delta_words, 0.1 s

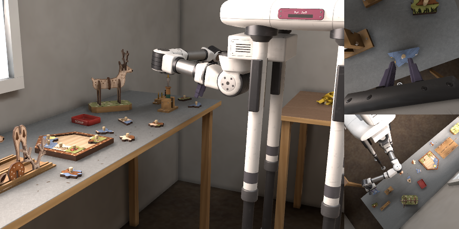R 138 470 2195, -28 94 20, 57 0 82, 30. Base. Camera 1385, 0 25 97, 100 -1 0

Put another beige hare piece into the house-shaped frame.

R right 1 down 8 away 7 tipaway 0 B500500500
